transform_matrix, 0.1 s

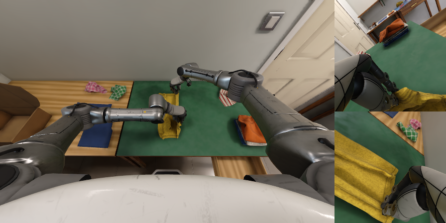R 747 -68 843, 4 -14 -99, 17 98 -13, 0, tips 17 44 135, 25 50 134, 9 55 136, -11 52 132. L 479 -83 862, 1 -15 -99, -14 98 -15, 0, tips 17 -40 135, 26 -55 136, 2 -53 136, -11 -50 130. Base. Head 0 56. Camera 128 0 1496, 55 0 -83, 0 -100 0
right matrix: -0.984 0.170 0.044 0.747 0.163 0.976 -0.142 -0.068 -0.067 -0.133 -0.989 0.843; gripper: 0.000; thumb: 0.017 0.044 0.135; index: 0.025 0.050 0.134; middle: 0.009 0.055 0.136; ring: -0.011 0.052 0.132
left matrix: -0.991 -0.137 0.012 0.479 -0.137 0.979 -0.150 -0.083 0.009 -0.150 -0.989 0.862; gripper: 0.000; thumb: 0.017 -0.040 0.135; index: 0.026 -0.055 0.136; middle: 0.002 -0.053 0.136; ring: -0.011 -0.050 0.130
base: 0.000 0.000 0.000
head: 0.003 0.978

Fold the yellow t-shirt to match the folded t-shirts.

right matrix: -0.983 0.180 0.045 0.747 0.170 0.970 -0.173 -0.063 -0.075 -0.163 -0.984 0.843; thumb: 0.023 0.085 0.114; index: 0.019 0.031 0.124; middle: 0.006 0.042 0.129
left matrix: -0.991 -0.135 0.020 0.478 -0.137 0.971 -0.194 -0.073 0.006 -0.195 -0.981 0.862; thumb: 0.022 -0.079 0.115; index: 0.019 -0.031 0.124; middle: 0.006 -0.040 0.129; ring: -0.011 -0.052 0.131
